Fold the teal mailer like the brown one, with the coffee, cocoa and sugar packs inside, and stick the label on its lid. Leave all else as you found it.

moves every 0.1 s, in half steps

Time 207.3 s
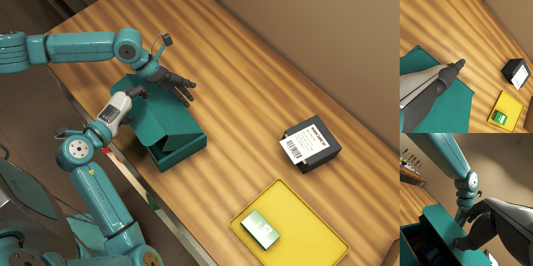C565 R455718375532582547547443567053t515513624i521581626m504582625e464711273 L488729381561530426490411455029t556396574i527357597m505347602e384687395

R516540510
R519538513t499499500 Lm497500500
R525534515
R527530515
R520518511
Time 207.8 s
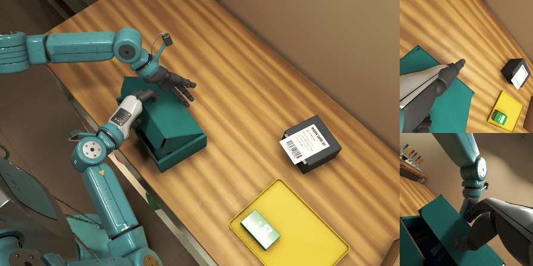C565 R460727378532582547547443568056t516510624i521582626m504582625e465711272 L488729381561530426489411455029t556396574i527357597m505346602e384687395

hold
Rt498502500 Lm496500500
hold
R502506500t498503500e506498501
R497524497e499502498
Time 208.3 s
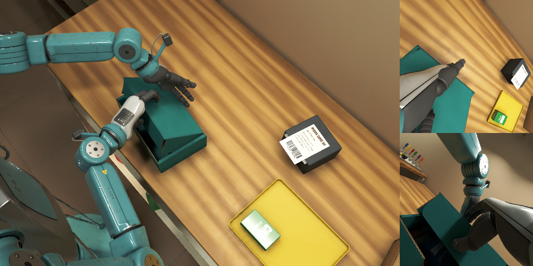C565 R461729378532582547547443567056t516511624i521582626m504582625e465710273 L488729381561530426489411455030t556396574i527357597m504346601e384687395

R491542494t498503500e489506493 L498502500m497501501
R487546493498502501500
R487542493493500504500
R491528496483500510500t498502500
R492518498475500517500
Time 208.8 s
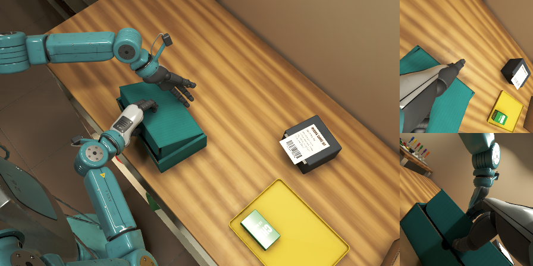C565 R458738377529586542550449570057t515511625i521584625m504582625e462712272 L488729381561530426489411455029t556396574i527357597m505347602e384687395

R491510502470500521500t499503500i500499500 Lm496501501
R493508502468500523500t501506500i500497500m500498500
R493510502466500522500t501507500i500496500m500497500
R495510503468498521500t501499500i500499500m500499500e508484541
R497510503470498519500 Lm497500500
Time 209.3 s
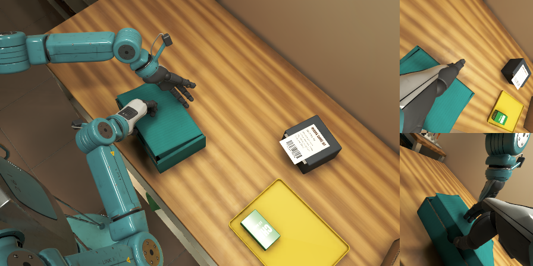C565 R456741376511598516557481580050t515516625i521582625m504581625e463709281 L488729381561530426489411455029t556396574i527357597m503347603e384687395

R499508504473500518500t500496500
R499508504475500518500
R501508504477500517500
R503508505480500516500i501499500 Lm499500499
R501508502481500512500m501500500 Lm499499499
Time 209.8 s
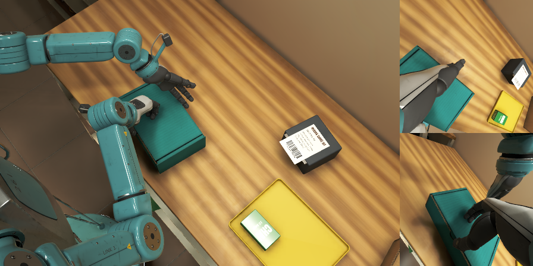C565 R455743376494600492557510581054t515512625i521582625m504582625e464706289 L488729381561530426490411456029t556396574i527357597m503348603e384687395

R500506502488500507500
R500504500 L500500500m500499499
hold
Rm499500500
R500494500t500503500i500497500m499497500 L501498502
R505462497t500505500i500491500m500495500 L508484510
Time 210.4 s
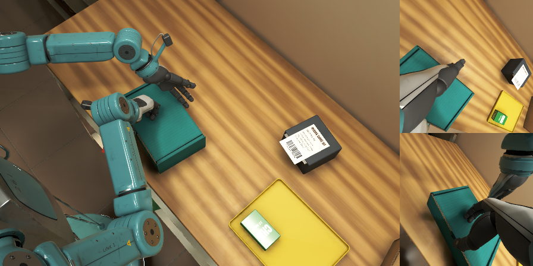C565 R455743376492599489557514581053t515512625i522581625m504581625e463705291 L488729381561530426490411456029t556396574i527357597m504346602e384687395

R516428496503502497500i499495500m500495500 L514464520
R536432488511504488500t500505500i500495500m500495500 L505440530m501500500
R559458478517508482500t500504500i500496500m500495500e538494464 L489428534502502500500
R575480471520512478500t500504500m500496500e540500446 L479436534505508497500
R584490469523512475500m500499500e536502437 L477456527510514494500
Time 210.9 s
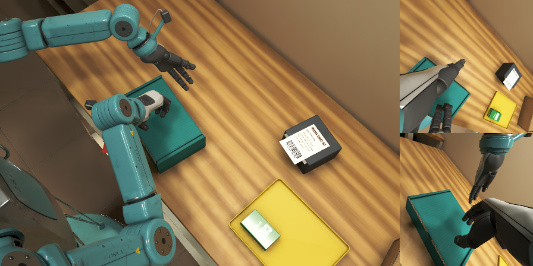C565 R467730372503600500562498578038t515519625i521573625m504573625e471703285 L488715389560530426488412455029t556396574i527357597m504346601e384681400

R586494468523512475500t501511498i499493499m500496499e531502432 L478478521517520490500
R586494468523512475500t500502500i500499500m500499500 L480492516519524488500
R586494468523512473500i500501500 L478502513522528487500
R586496468523514473500 L478504513522528487500
R586496468523514473500 L478504515522526487500
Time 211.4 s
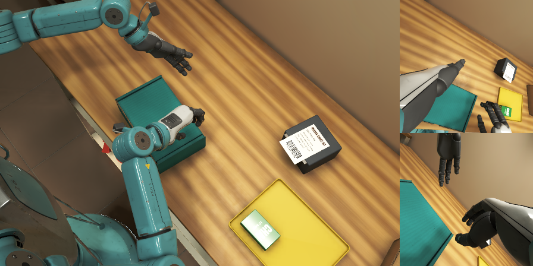C565 R491728364528594519566467567033t515523625i521571625m504571625e477703268 L481713393546539420468423445029t556396574i527357597m504346601e379680403

R586494468523512473500e515492442 L478504515521526489500
R586494468523512473500e513490448 L478502513521526489500
R586496468523512475500 L478502513522526487500
R586498470525512475500 L479504511522528487500
R586498470525512473500 L478504513521528489500
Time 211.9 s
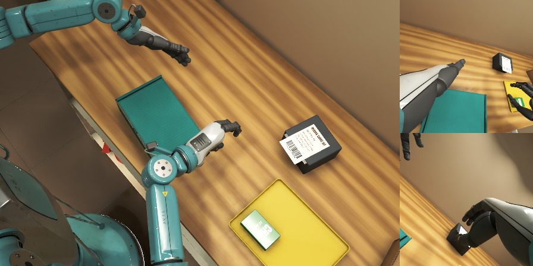C565 R515726356552579533562439549034t515522625i521572625m504572625e479702254 L475714397532550420446440441029t556396574i527357597m504346601e374680406

R586498470523512473500e499500479 L478502513521526489500
R586496470523514473500e501498488 L478502513522526487500
R586496470523514473500 L479504511522526487500
R581496473523512475500 L479502511519526488500
R551498484514506485500 L486502507512516493500
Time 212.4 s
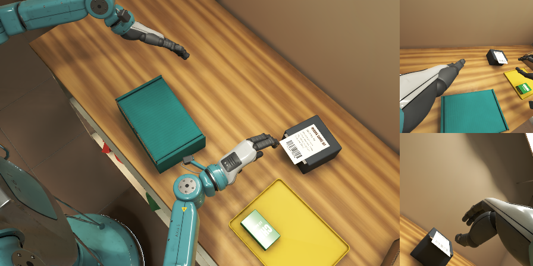C565 R538725348573556540548417528034t515522625i521572625m504572625e479702252 L469715400519563425426458447029t556396574i527357597m504346601e370680408

R518498494505502495500
hold
hold
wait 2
Lt503502501i500501502m500501501
Lt518519511i498509510m500507507
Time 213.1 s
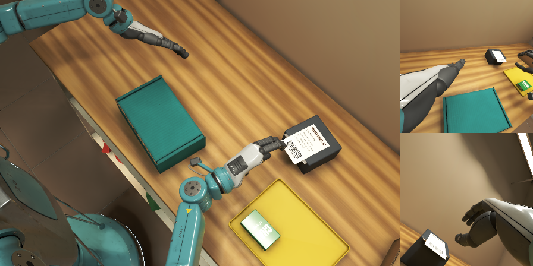C565 R541724347574553541547415525034t515522625i521572625m504572625e479702252 L468715401518564425425460448030t556396575i527357597m504347602e369680408

Lt521548530i496520518m500518515
Lt500575543i496528521m500533520
Lt457590540i497526517m500534516
Lt445572522i498519510m500524509
Lt458541505m500515503
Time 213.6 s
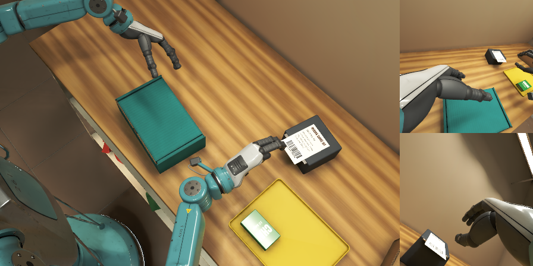C565 R541724347574553541547415525034t515522625i521572625m504572625e479702252 L468715401518564425425460448090t539493626i522390623m504386625e369680408

Lt481520497
Lt489508498
R505520503 L495500503505506497500t493494500i500505501m500507500
R516556508 L486500507514516493500t495490501i500511501m500512500
R524582512 L479502511519524488500t498487501i500512501m500511500
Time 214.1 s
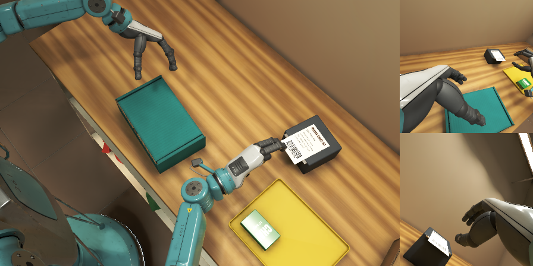C565 R542729348574553541547415525034t515522625i521572625m504572625e478703255 L467715401516567428421465450089t516504625i521400625m504399626e368680408

R525588515 L476504513522528487500t499489500i500512500m500511500
R527572515 L477504511522528487500t500490500i500512500m500512500
R528550513 L477502511521526489500t500490500i500511500m500512500
R530530514 L477502511521526489500t500489500i500512500m500512500
R531514516 L477502511522526487500t500490500i500512500m500512500
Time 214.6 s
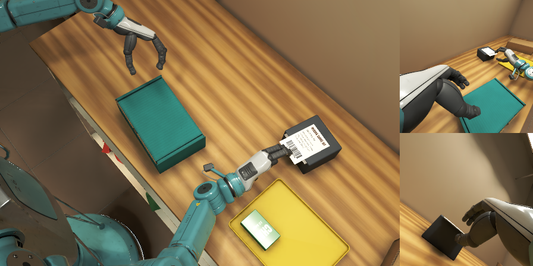C565 R550746352574553541546415525034t515522625i521572625m504572625e476704270 L460717405508579439407483466055t515488625i521419626m504418626e363680410

R531506516 L477502511522526487500t500491500i500512500m500512500
R531504518 L477502511521528489500t500491500i500506500m500506500
R523502514 L482502508516522492500t500497500i500504500m500505500
R513500507 L491502504507510496500t500496500
Lt501496499i500504499m500503499
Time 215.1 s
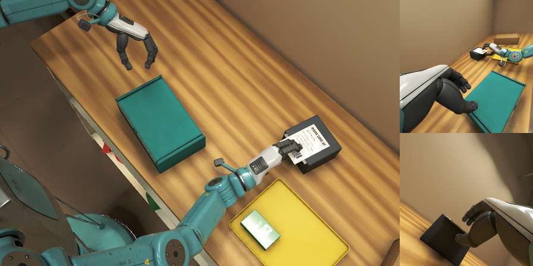C565 R556747356574553541547415526034t515522625i521572625m504572625e477701281 L455718408505587451402496483033t515478625i521431626m505430626e359680411

Lt500498500i500501500m500501500
L502500500500500500500t500499500i500499500
hold
L500500500i500499500
Rt500506500i500496500m500495500 L493500502505506497500
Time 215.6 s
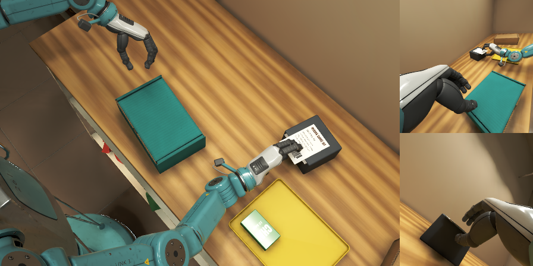C565 R556747356574553541547415525033t515522625i521571625m504571625e477701281 L455718408505587452401496484030t515476625i521431625m505431626e359680411

L484502506512516493500e484494506
Rt500506500i500496500m500495500 L479504509519524488500
Rt500505500i500496500m500495500 L477504511522526487500
R500494500t500505500i500496500m500495500 L475504510522526487500
R500480498t500505500i500496500m500495500 L475504510522526487500
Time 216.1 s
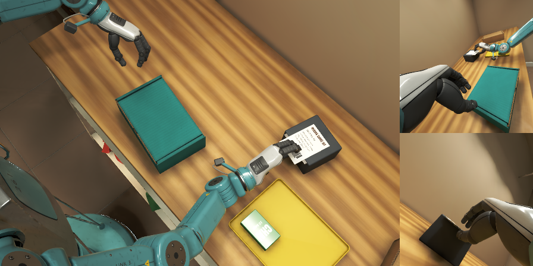C565 R556746356574553541547415525017t515531625i521565625m504563625e477701280 L449719411506594467401508506030t515476625i521431625m505431626e354679412

R499466498t500505500i500496500m500495500 L475504508521528489500
R496454499t500505500i500496500m500495500 L475504510521528489500
R494444499t500505500i500495500m500495500 L475502510522526487500
R493440496t500505500i500495500m500495500e514494454 L473504510522526487500
R491440494t500505500i500495500m500495500e515492458 L473506510521526489500
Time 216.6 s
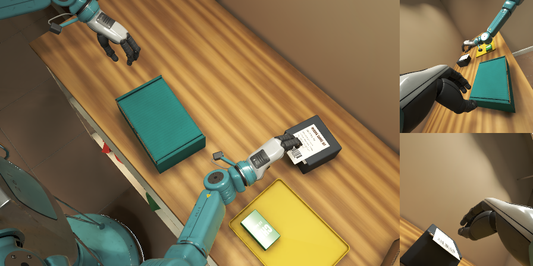C565 R555732355574553540547415526002t515539625i521558625m504555625e480701268 L443720414511598484407516532030t515476625i521431625m505431626e348680412

R493438496t500505500i500495500m500495500 L475504510521526489500
R495452497i500495500m500496500 L482502508517522490500
R498476500i500495500 L491502504
Rt500504498i500497499m500499499 L498502501
R502500500t500509497i499495498m500497499
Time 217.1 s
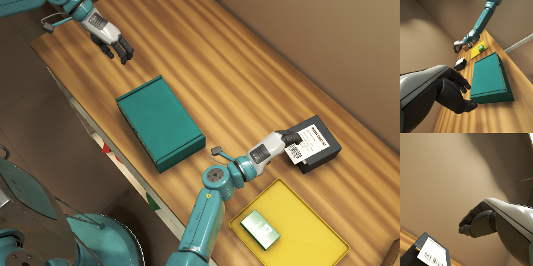C565 R554724354574553540547415526000t515542625i521553626m504551625e482700263 L440721416515598492412517545030t515476625i521431625m505431626e345680412

Rm500497499
R495508497t501505498i500498498m500500499
R485522492t500494500i500506500m500509501
R478532488t500484501i500515501m500517501
R474536487t500479500i500513500m500519500
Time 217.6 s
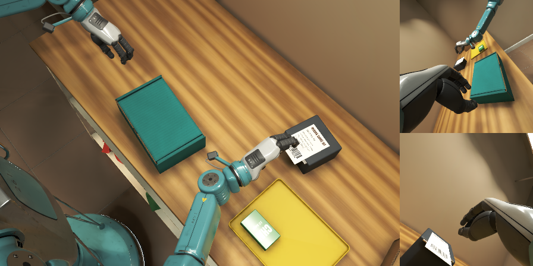C565 R551729353574553541547415525012t515534625i521563626m504562626e480701262 L440721416515599492412517545030t515476625i521431625m505431626e345680412

R476536488i500513500
R478538488m500507500
R484536492i500504500
R491538496m500501500
R499538498
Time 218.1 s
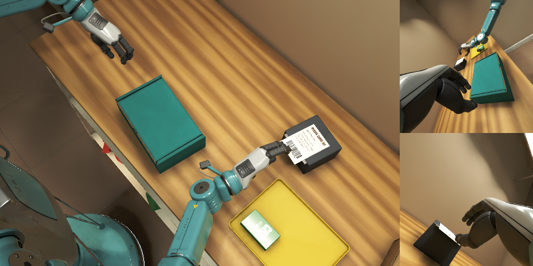C565 R547739350574553541547415525034t515522624i521572625m504572625e477704262 L440720416515599492412517545030t515476625i521431625m505431626e345680412

R504538501
R507534504
R514526510
R521518514
R527510515
